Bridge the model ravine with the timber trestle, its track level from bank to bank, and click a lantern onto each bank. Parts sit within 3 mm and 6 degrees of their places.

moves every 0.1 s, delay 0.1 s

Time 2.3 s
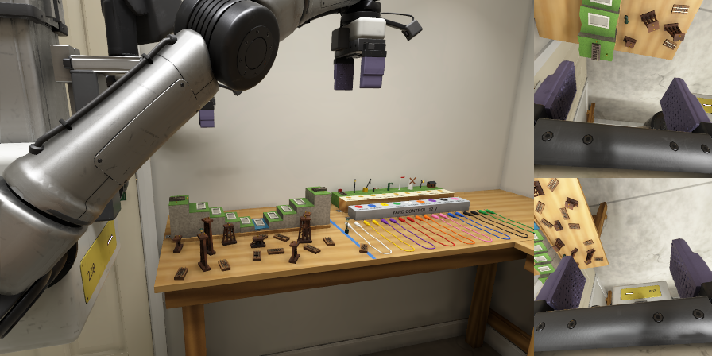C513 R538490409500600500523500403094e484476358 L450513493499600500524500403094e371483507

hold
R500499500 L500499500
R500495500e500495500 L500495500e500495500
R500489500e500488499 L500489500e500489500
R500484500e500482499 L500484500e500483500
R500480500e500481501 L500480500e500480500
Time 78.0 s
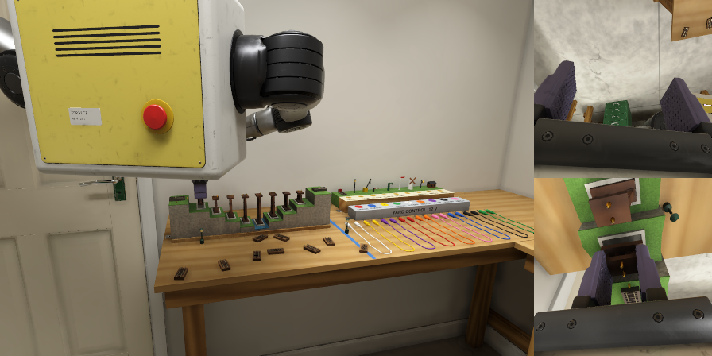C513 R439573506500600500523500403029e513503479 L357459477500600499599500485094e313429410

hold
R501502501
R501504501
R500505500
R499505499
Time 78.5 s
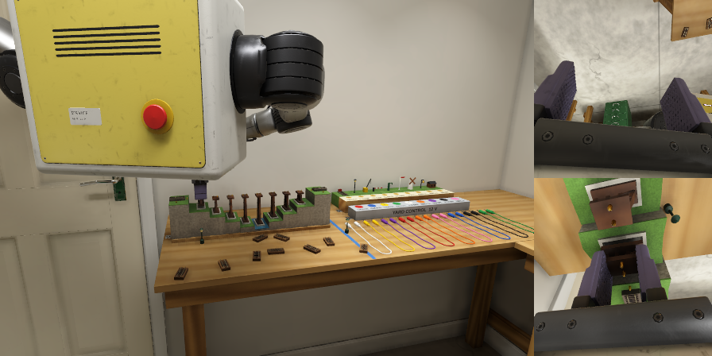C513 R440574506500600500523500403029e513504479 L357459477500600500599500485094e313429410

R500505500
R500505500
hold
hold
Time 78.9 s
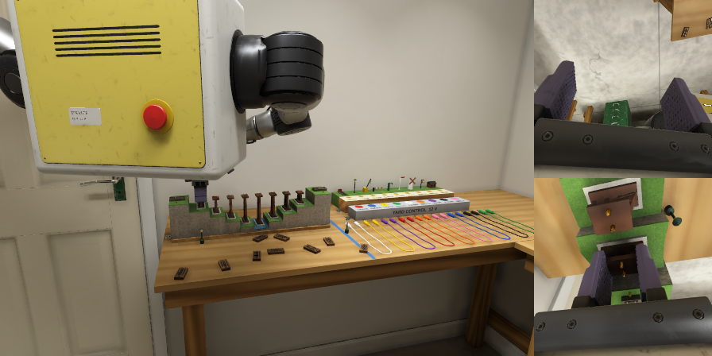C513 R439576506500600500523500403029e512505479 L357459477500600500599500485094e313429410

R500501500500500500510
R500501500500500500509
hold
hold
hold
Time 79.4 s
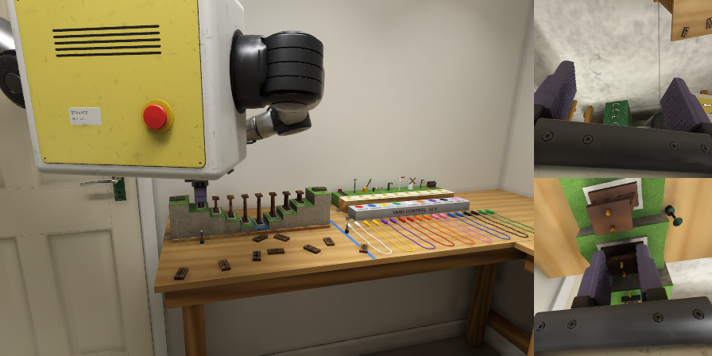C513 R439576506500600500523500403038e512505479 L357459477500600499599500485094e313429410

hold
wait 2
R500490500
R501481500
R508476499500502501500
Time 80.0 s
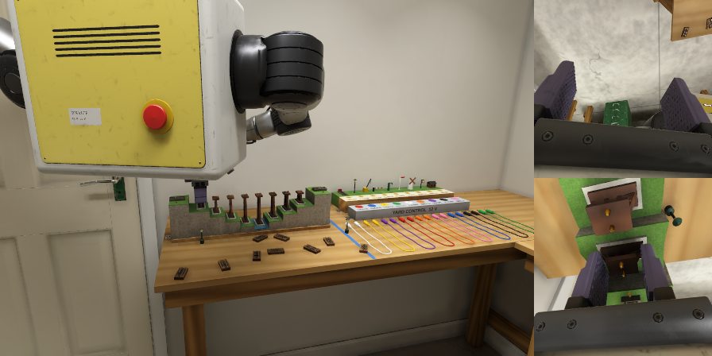C513 R439574506500600500523500403038e513503479 L357459477500600499599500485094e313429410

R518479496500505501500
R535488493500509501500
R549498491501514502500
R559508489501519503500
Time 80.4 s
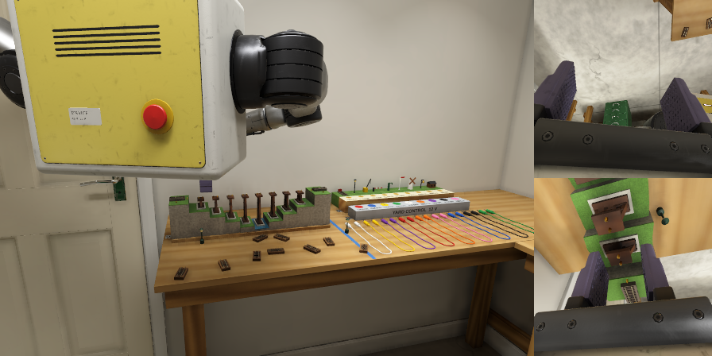C513 R450567504498600501514501401038e529499477 L357459478500600500599500485094e313429410

R561514489500523504500
R561517489500525504500
R562517488501526504500
R562517488501526504500
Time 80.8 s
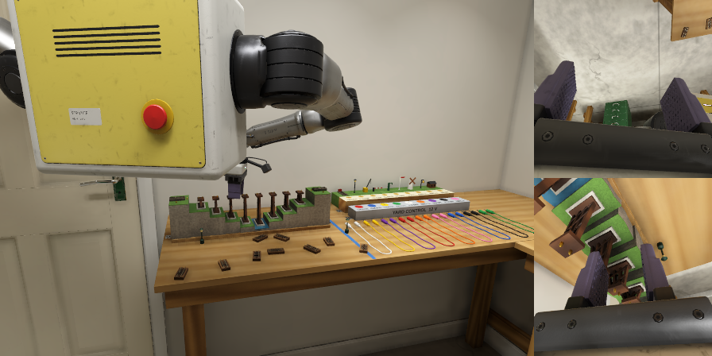C513 R476572500493600503479502402038e554503465 L357459477500600500599500485094e313429410

R561519489501525504500e549505461
R558523490501522504500e541506462
R551528491500518503500e532509465
R536532493500512502500e518513476
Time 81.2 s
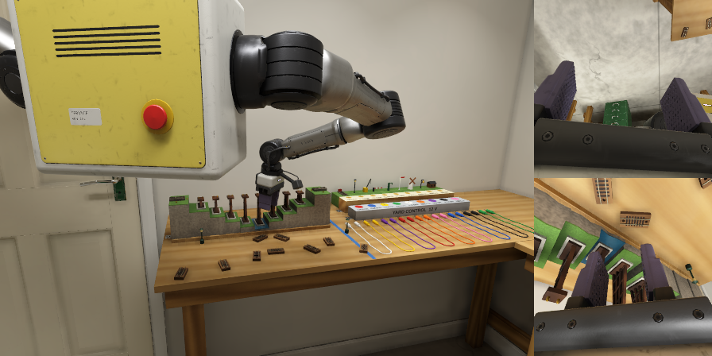C513 R502581495489599508447501415038e572506449 L357459477500600500599500485094e313429410

R520532497501507501500
R508527499
R502519499500501500500
R500511500
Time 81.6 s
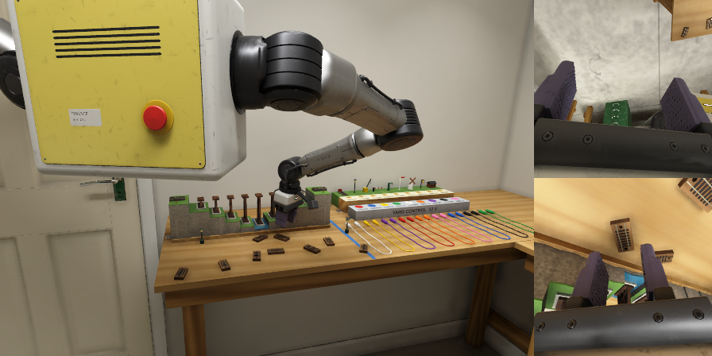C513 R510593494488599509439500421038e574511446 L357459477500600499599500485094e313429410

R500507500
hold
hold
hold
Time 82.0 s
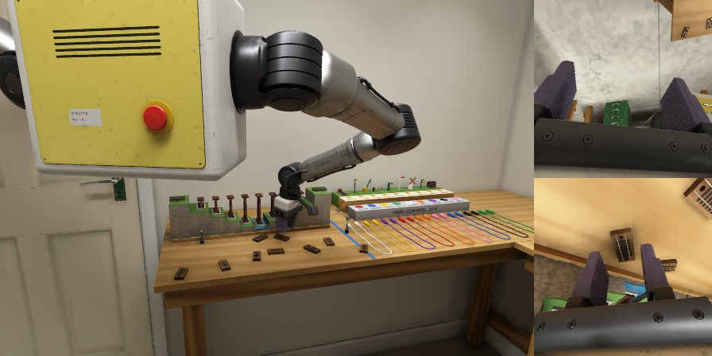C513 R510596494488599509439500421038e573512446 L357459477500600499599500485094e313429410

R500510500
R500520500
R500522499
R500517500
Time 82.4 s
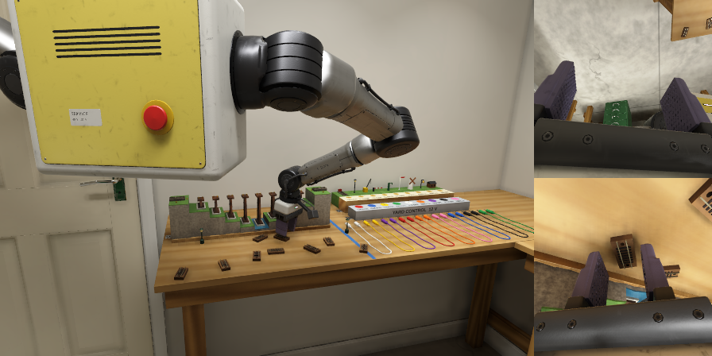C513 R510602494488599509439500421038e571516446 L357459477500600499599500485094e313429410

R500509500
R500503500
hold
R500500500500500500462
hold
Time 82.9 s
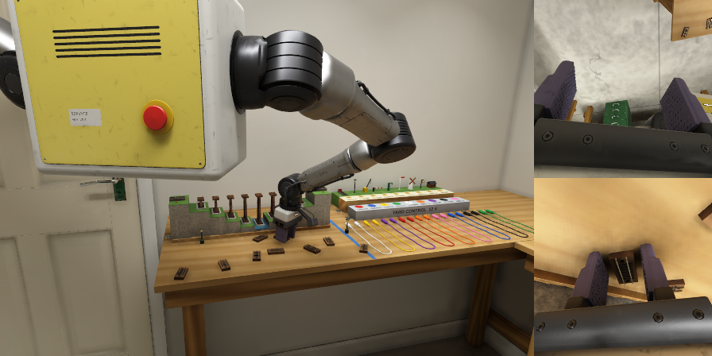C513 R510605494488599509439500421038e570517446 L357459477500600499599500485094e313429410

hold
hold
hold
hold
hold
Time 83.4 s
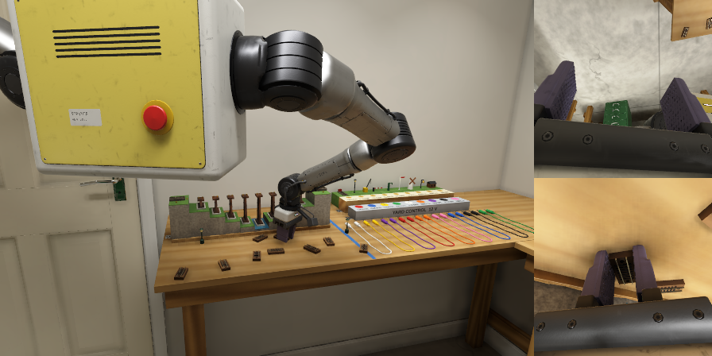C513 R510605494488599509439500421024e570517446 L357459477500600499599500485094e313429410

hold
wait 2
R500490500
R500478500
R499463501500499500500e509478501
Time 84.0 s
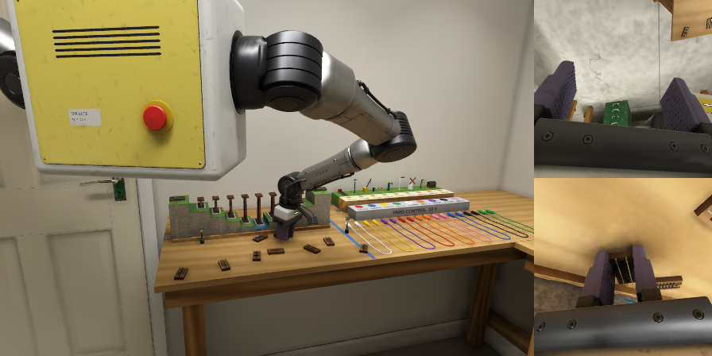C513 R510601494488599509439500421023e572515446 L357459477500600499599500485094e313429410

R495453501500498500500e508473503
R485450503499494500500
R472454505499488500500
R456464508500483500500
